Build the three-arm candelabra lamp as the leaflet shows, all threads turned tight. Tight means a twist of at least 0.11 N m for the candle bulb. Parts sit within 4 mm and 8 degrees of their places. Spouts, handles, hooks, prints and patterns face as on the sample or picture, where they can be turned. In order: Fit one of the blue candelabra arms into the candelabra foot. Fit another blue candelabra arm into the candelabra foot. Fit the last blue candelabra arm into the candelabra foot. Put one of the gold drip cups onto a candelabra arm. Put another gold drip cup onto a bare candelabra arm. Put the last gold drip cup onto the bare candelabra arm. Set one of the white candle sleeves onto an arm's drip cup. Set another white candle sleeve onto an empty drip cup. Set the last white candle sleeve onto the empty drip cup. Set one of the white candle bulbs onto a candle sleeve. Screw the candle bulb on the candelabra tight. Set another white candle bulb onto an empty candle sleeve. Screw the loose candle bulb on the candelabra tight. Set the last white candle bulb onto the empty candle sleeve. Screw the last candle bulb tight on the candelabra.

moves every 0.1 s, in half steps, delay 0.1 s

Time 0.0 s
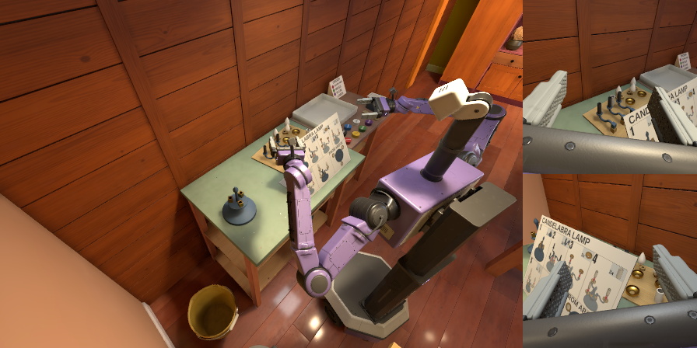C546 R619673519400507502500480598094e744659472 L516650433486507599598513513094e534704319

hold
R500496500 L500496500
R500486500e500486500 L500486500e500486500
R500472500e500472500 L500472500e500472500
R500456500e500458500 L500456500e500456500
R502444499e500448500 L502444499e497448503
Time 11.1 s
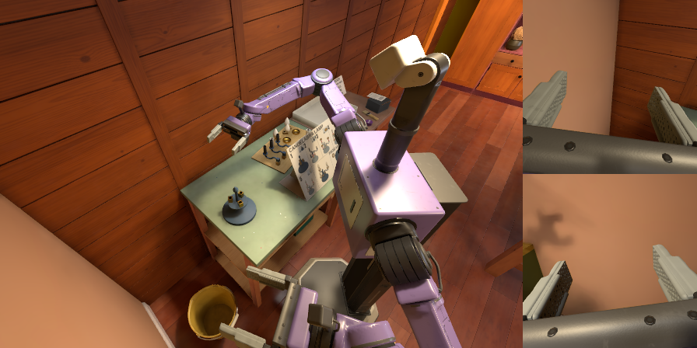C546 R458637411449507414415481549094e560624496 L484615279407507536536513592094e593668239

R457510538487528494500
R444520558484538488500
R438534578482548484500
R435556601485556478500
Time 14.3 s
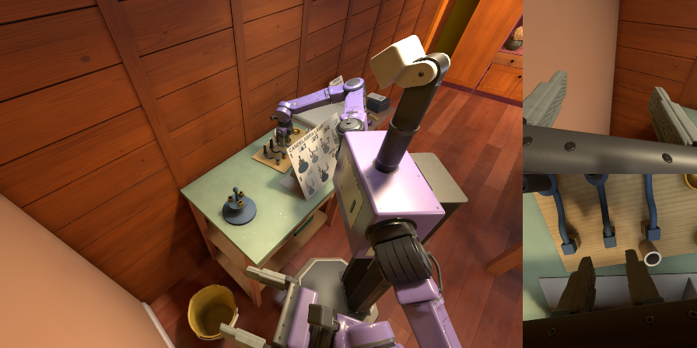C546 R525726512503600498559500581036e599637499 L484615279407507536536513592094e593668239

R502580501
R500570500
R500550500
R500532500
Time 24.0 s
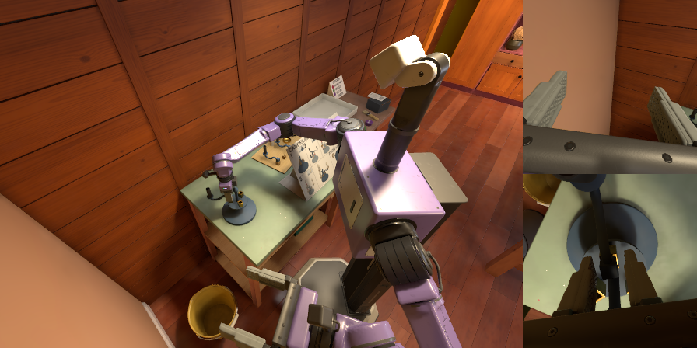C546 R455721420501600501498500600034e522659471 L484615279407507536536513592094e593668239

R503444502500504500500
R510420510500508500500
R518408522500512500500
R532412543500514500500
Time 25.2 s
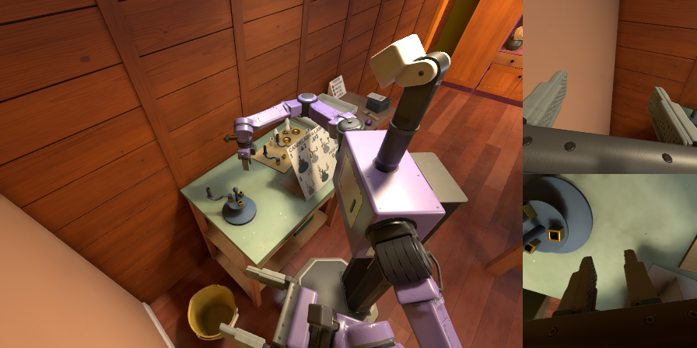C546 R480703453501600499522501597034e552649496 L484615279407507536536513592094e593668239

R577532599500516500500
R577532599500516500500
R577532599501516498500
R577532599500518497500
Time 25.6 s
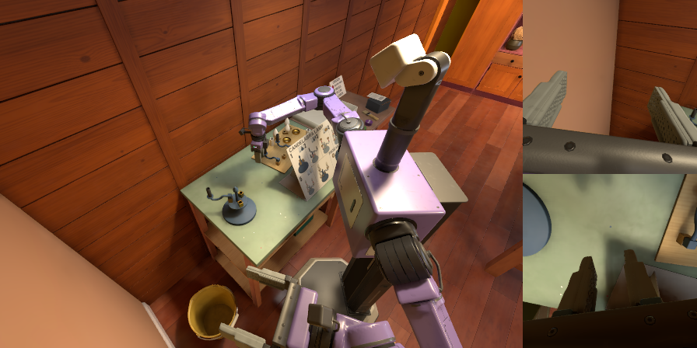C546 R494709472501600499532500595034e572644501 L484615279407507536536513592094e593668239

R576532601500518497500
R576532601500516500500
R577532599500516500500
R575530598500516500500
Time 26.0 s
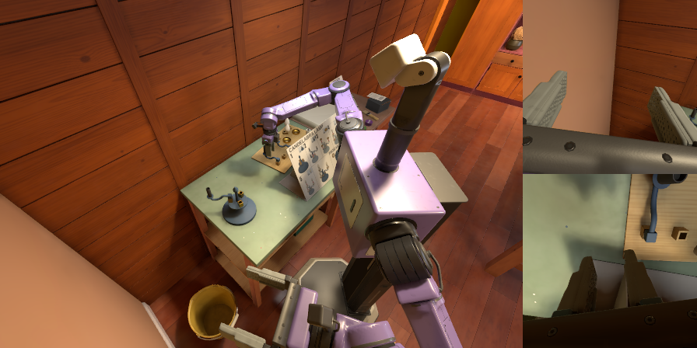C546 R508715490501600499542501591034e588639501 L484615279407507536536513592094e593668239

R575532598501516498500
R574532600501516498500
R574536600501516498500
R574540597500516500500
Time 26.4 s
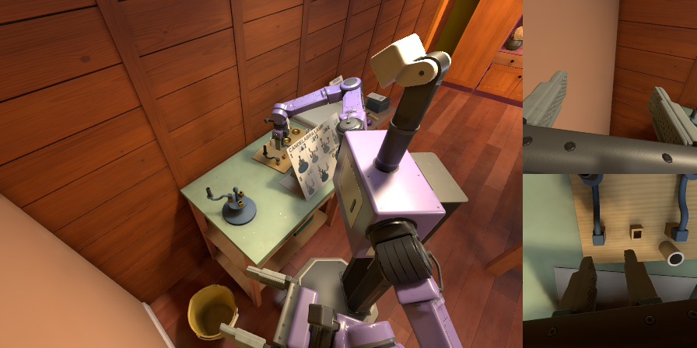C546 R522721508501600499551500586034e599636499 L484615279407507536536513592094e593668239

R570544592500516500500
R560546578500516500500
R547544563501512498500e504500498
R532536540501508498500e497500500
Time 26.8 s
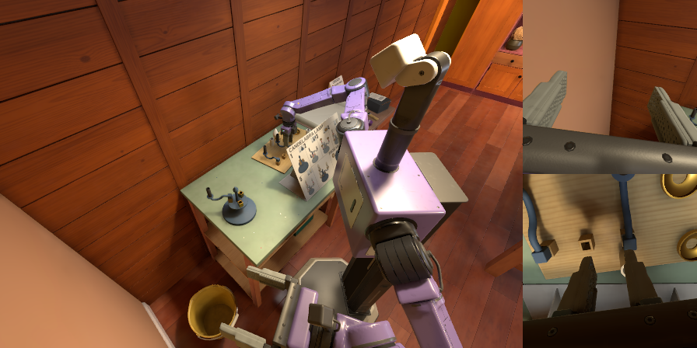C546 R533729523501600498559501581034e602636497 L484615279407507536536513592094e593668239

R518526522e493502502
R507512508e493500502
R502504504500502500500e500500500
hold
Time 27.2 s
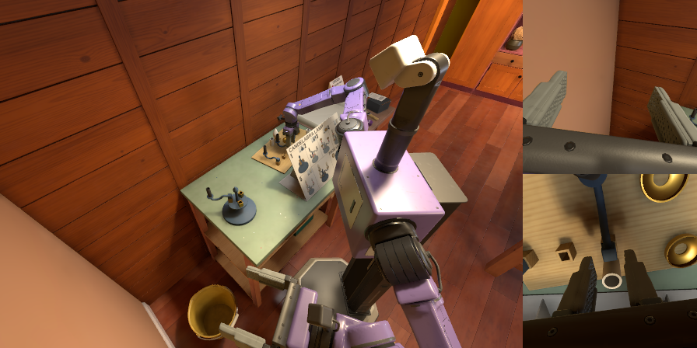C546 R535732526502600498561500580034e601636498 L484615279407507536536513592094e593668239

hold
hold
R498510499
R498520499
R498536499
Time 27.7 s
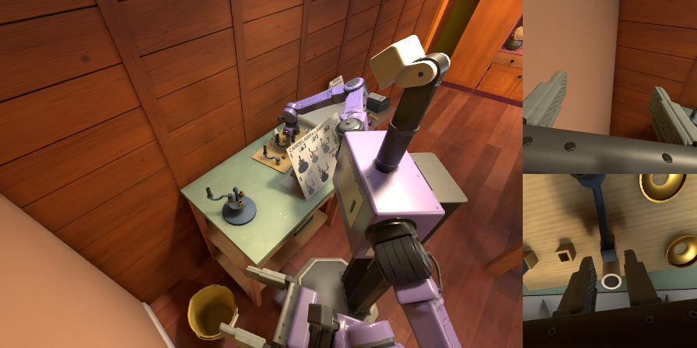C546 R535733526502600498561500579034e601637498 L484615279407507536536513592094e593668239

R498542499
R500538500
R500526500
hold
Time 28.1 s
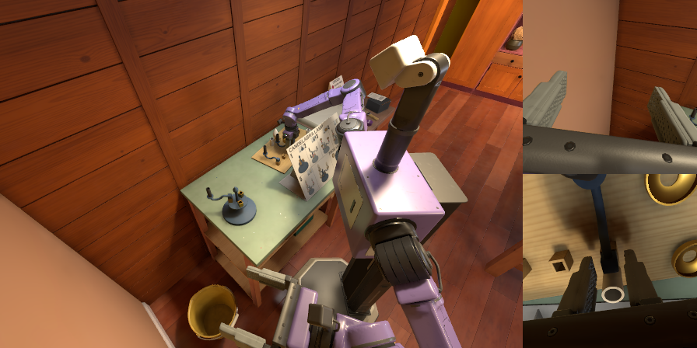C546 R535740526502600498561500579034e598639499 L484615279407507536536513592094e593668239

R500504500
hold
hold
hold
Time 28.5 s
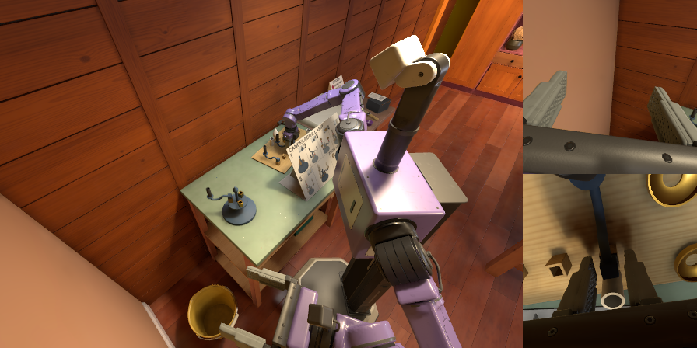C546 R535741526502600498561500579034e598639499 L484615279407507536536513592094e593668239

R500500500500500500466
hold
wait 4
R500496500502500501500
R500490500503500502500
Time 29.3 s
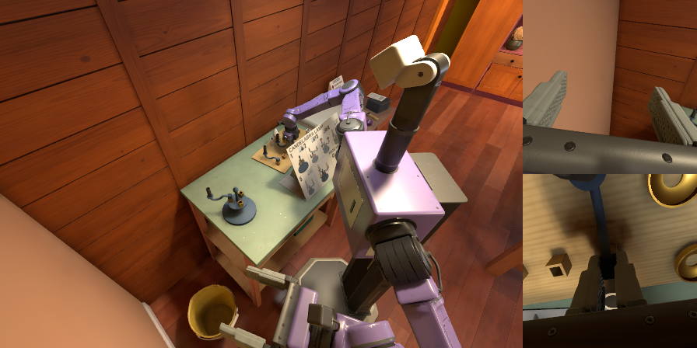C546 R535741526502600498561500579017e598639499 L484615279407507536536513592094e593668239

R500476500
R500464500503500502500
R501462498
R500466500
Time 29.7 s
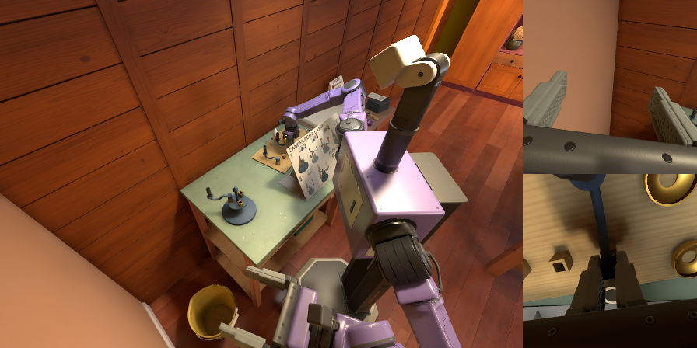C546 R535737526500600500561500579017e601637498 L484615279407507535536513592094e593668239

R500478500
hold
hold
hold
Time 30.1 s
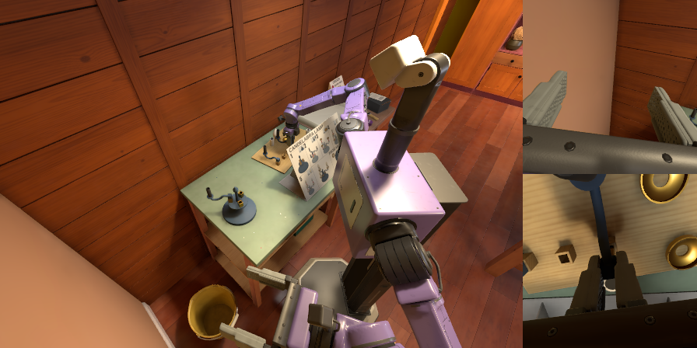C546 R535733526500600500561500579017e602637497 L484615279407507536536513592094e593668239

R500492500500498500500
R500484497500496500500
R496468492500490500500
R491456485500482500500e509482495
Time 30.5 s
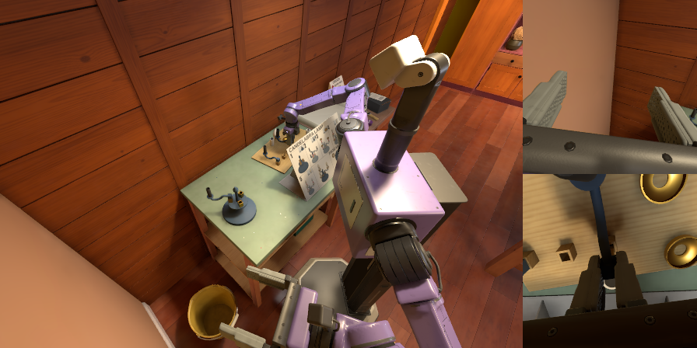C546 R535730525500600500559500581017e603636497 L484615279407507535536513592094e593668239

R484446472500470500500
R477442461500462500500
R468446447500456500500
R463454440500454500500
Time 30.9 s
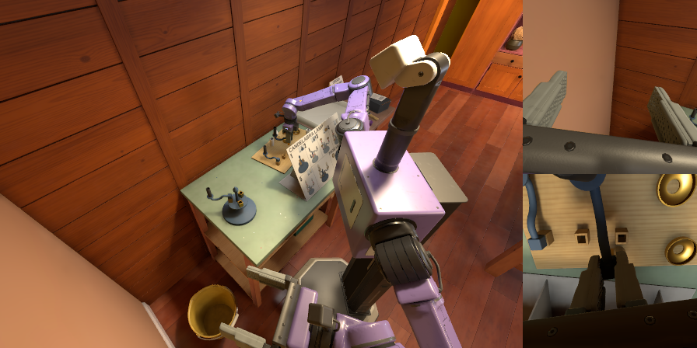C546 R530719517500600501537499593017e605633496 L484615279407507535536513592094e593668239

R460464435500454500500
R458470431498454499500
R456474427498454499500
R454478426498454499500
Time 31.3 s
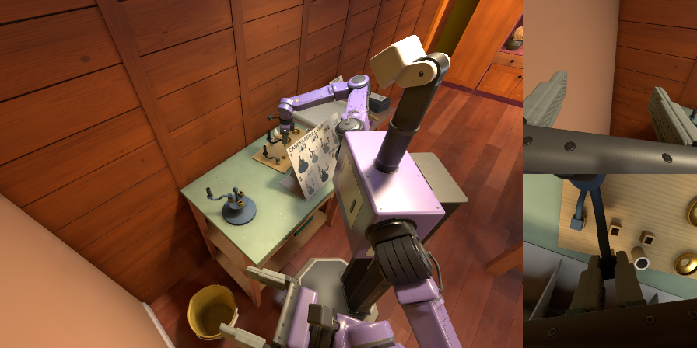C546 R524714506500600500512500599017e602633497 L484615279407507535536513592094e593668239

R456480427499454502500
R456482427499454502500e461504510
R456482427499454502500
R457482425500454500500
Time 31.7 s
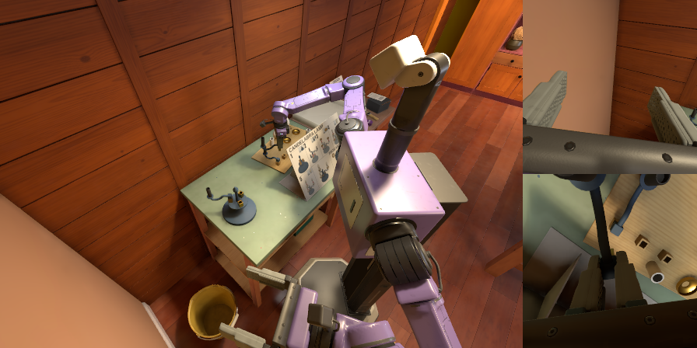C546 R516711493500600500482500598017e596634499 L484615279407507535536513592094e593668239

R454482426500452500500
R454482426500452500500
R454482426500454500500
R456482427499454502500
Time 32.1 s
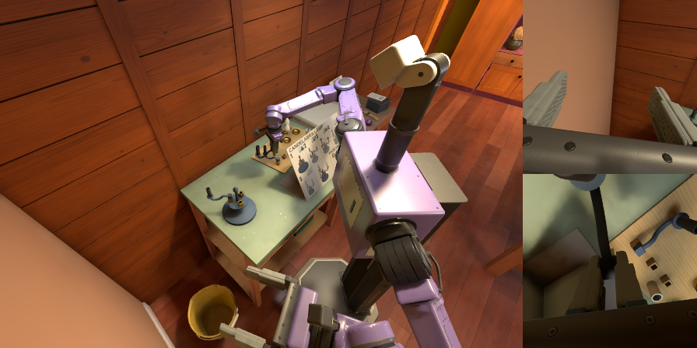C546 R507708480500600501454500589017e587638501 L484615279407507535536513592094e593668239

R457482425499454502500
R457482425497454500500
R454482426500454500500
R454482426500454500500
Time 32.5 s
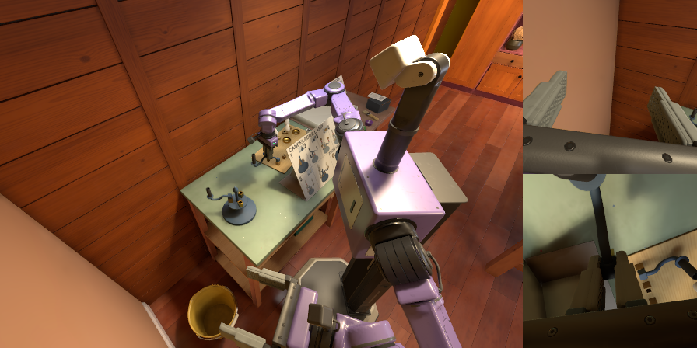C546 R499705466500600500430500572017e575643502 L484615279407507535536513592094e593668239

R454482426500454500500
R454480426499454502500
R456482427499454502500
R456482427499454502500e423530475
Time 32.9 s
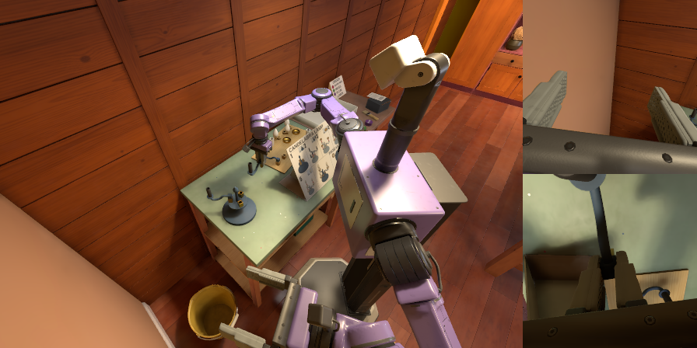C546 R491701452500600500412500548017e561648499 L484615279407507535536513592094e593668239

R456482427500454500500e423528472
R457482425500454500500e421522465
R454484426500454500500e422508463
R454484426500454500500e426502462
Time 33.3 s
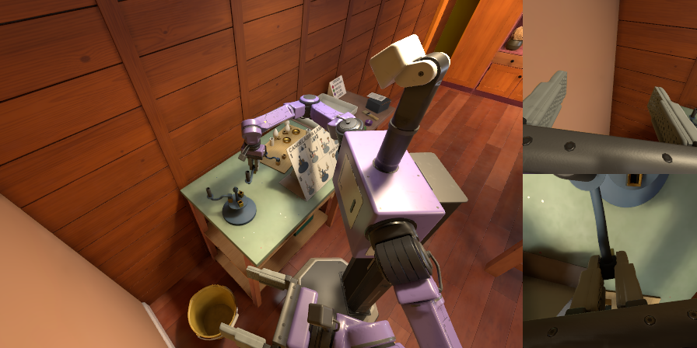C546 R483698439500600500402500521017e546652493 L484615279407507535536513592094e593668239

R454488426499452502500e426504454
R457492425499452502500e434500455
R457502425499454502500e436504449
R459514429500454500500
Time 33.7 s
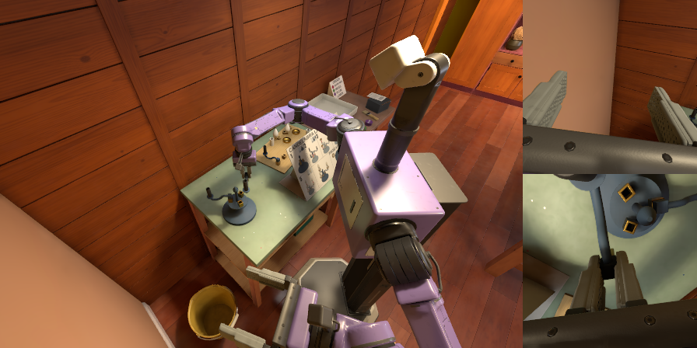C546 R475697425500600500400500491017e533652485 L484615279407507535536513592094e593668239

R461530436500454500500
R468546447499454502500
R475556460499456502500
R484560475499460502500
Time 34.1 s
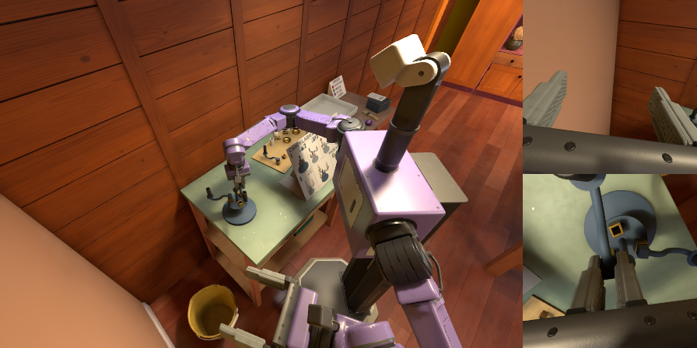C546 R468704415500600500407500463017e525654477 L484615278407507535536513592094e593668239

R493550487499470502500
R498538493499478502500
R500520497
R500510500
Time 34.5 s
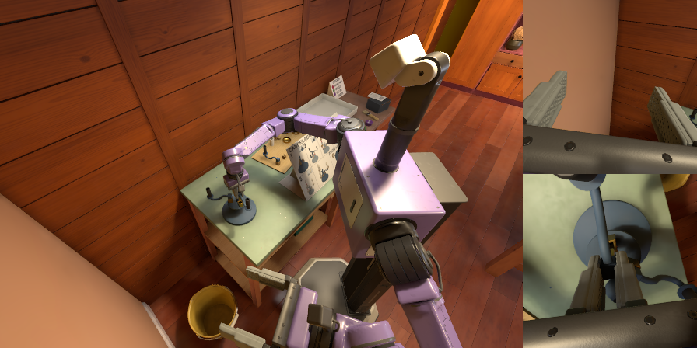C546 R467712413500600500414500449017e524657475 L484615279407507535536513592094e593668239

hold
hold
hold
R500502503500500497500
R500506503
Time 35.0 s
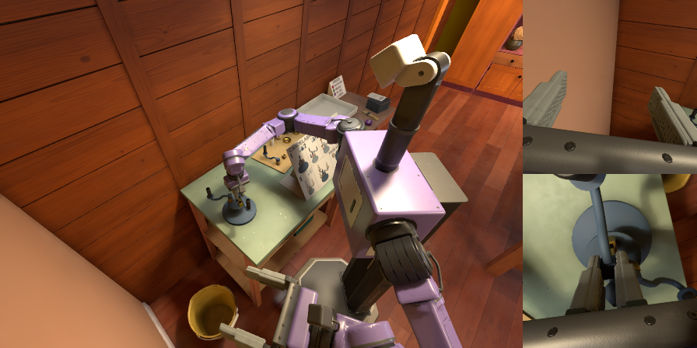C546 R467712413500600500414500449017e525657475 L484615279407507536536513592094e593668239

R500512503
R500518500
R500522500
R500522500
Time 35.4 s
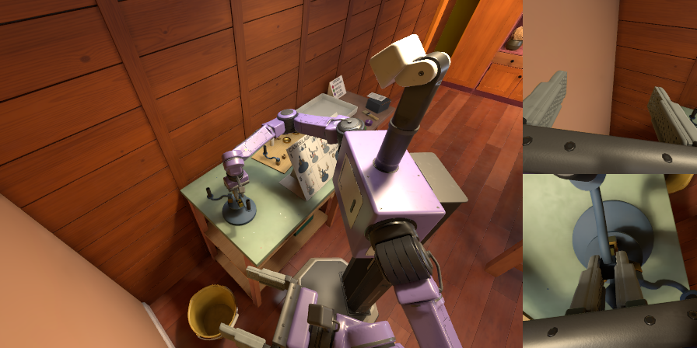C546 R467715414501600500414501449017e525658475 L484615279407507536536513592094e593668239

R502522501
R500522500
R500520500
R500522500
